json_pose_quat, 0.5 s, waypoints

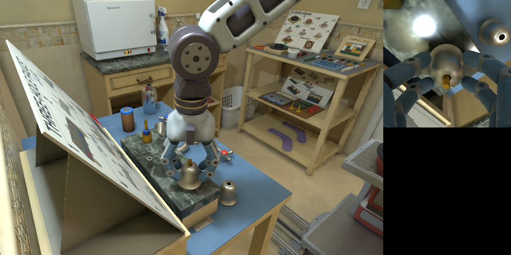R 813 -277 116, -1 0 -100, -79 61 1, 36, tips 18 -26 146, 18 26 146, -18 26 146, -18 -26 146. Base. Camera 1054 41 467, -52 -68 -52, -81 59 3
{"arm": {"position": [0.813, -0.277, 0.116], "rotation": [0.005, 0.443, -0.897, -0.003], "gripper": 0.036, "thumb": [0.018, -0.026, 0.146], "index": [0.018, 0.026, 0.146], "middle": [-0.018, 0.026, 0.146], "ring": [-0.018, -0.026, 0.146]}, "base": [0.000, 0.000, 0.000]}

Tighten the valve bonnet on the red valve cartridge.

{"arm": {"position": [0.813, -0.277, 0.117], "rotation": [0.005, 0.434, -0.901, -0.003], "gripper": 0.007, "thumb": [0.018, -0.016, 0.146], "index": [0.018, 0.016, 0.146], "middle": [-0.018, 0.016, 0.146], "ring": [-0.018, -0.016, 0.146]}}
